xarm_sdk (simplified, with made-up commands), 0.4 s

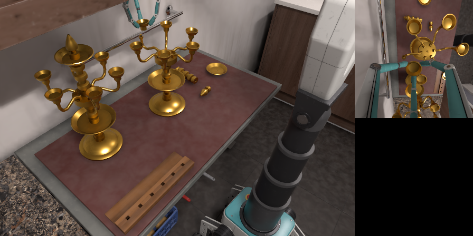R 593 153 376, -8 -1 -100, -91 40 7, 38, tips 0 -25 198, 21 13 198, -22 13 199. Base. Camera -116 705 791, 50 -51 -70, -71 -70 1
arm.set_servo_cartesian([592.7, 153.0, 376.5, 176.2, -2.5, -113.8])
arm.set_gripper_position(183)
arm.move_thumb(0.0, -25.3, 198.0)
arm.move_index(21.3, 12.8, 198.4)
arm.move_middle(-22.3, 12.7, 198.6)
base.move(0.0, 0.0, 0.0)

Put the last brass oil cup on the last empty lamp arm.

arm.set_servo_cartesian([630.8, 157.2, 362.7, 177.2, -2.4, -116.3])
arm.set_gripper_position(111)
arm.move_thumb(0.0, -10.1, 194.0)
arm.move_index(-1.2, 1.4, 190.4)
arm.move_middle(1.1, -0.9, 189.7)
base.move(0.0, 0.1, 0.0)
